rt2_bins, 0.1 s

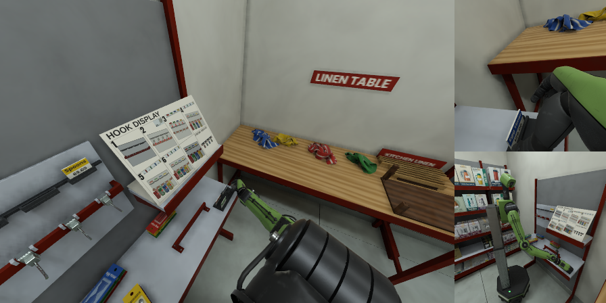R 538 -499 65, 69 23 -69, 31 -95 0, 48, tips 15 4 124, 15 90 125, 6 44 74, -10 40 66. Base. Head -44 38. Camera 112 -61 832, 56 -55 -62, -70 -71 0

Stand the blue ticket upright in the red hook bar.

0 131 128 125 128 128 128 126 128 128 128 128 128 128 128 128 128 128 128 128 128 128 128 128 128
